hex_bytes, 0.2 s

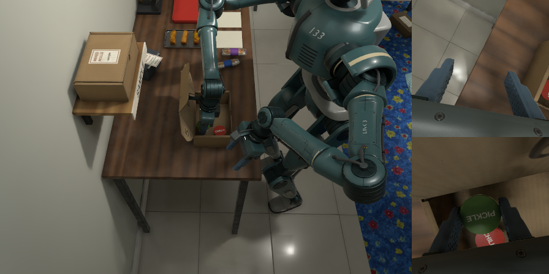R -27 1014 698, -17 99 0, 0 0 100, 48. L 75 932 517, -46 88 -11, -23 0 97, 68. Base. Camera 1078, -1 84 54, 100 2 0

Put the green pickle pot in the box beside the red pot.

7E480194480080080093A800800800800800800617800800800
